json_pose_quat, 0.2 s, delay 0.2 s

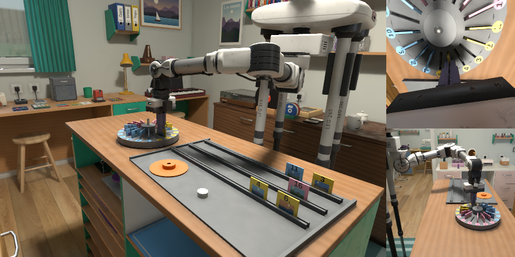R 659 -320 58, 0 -1 -100, -100 0 0, 2. Base. Camera 1288 346 336, -74 -60 -29, -63 77 2
{"arm": {"position": [0.659, -0.320, 0.058], "rotation": [0.002, 0.708, -0.707, 0.005], "gripper": 0.002}, "base": [0.000, 0.000, 0.000]}

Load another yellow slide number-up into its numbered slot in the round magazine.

{"arm": {"position": [0.659, -0.320, 0.056], "rotation": [0.003, 0.708, -0.706, 0.004], "gripper": 0.014}}
